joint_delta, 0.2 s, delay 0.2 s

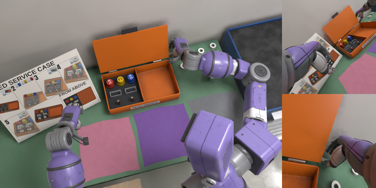R joints 113 58 -70 105 36 -82 88, 646 -304 67, 36 4 -93, 74 -62 26, 30, tips 15 25 124, 24 69 125, 6 69 125, -10 40 66. L joints 143 61 -82 86 109 -69 -13, 590 258 203, 13 -11 -98, -75 64 -17, 37, tips 15 -20 124, 21 -73 126, 4 -73 125, -12 -73 121. Torso joints 303. Base. Camera 114 297 1300, 33 -25 -91, -64 -77 -3

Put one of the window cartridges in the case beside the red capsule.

R483499496501484510512499t500500500i500501500m500500500r500500499 L500500500500500500500499t500500500 B500500500
